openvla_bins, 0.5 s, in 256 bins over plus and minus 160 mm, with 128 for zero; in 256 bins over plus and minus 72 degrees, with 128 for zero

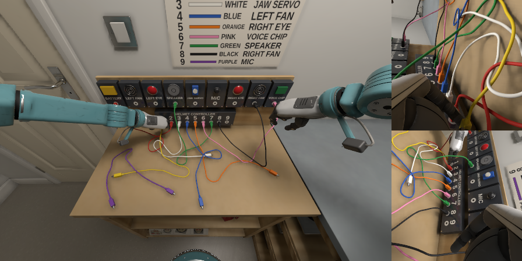R 272 -18 432, 24 38 89, -82 -41 40, 11, tips 16 28 124, 15 66 125, 6 43 74. L -154 -20 627, -4 8 100, -100 5 -4, 0, tips 15 -36 124, 16 -58 125, 6 -36 72. Base. Head 0 46. Camera 494, 0 -70 -72

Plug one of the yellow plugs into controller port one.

128 128 128 128 128 128 28 128 128 128 128 128 128 128 128 128 128 122 134 128 128 128 0 128 128 128 128 128 128 128 128 128 128 128 128 128 128
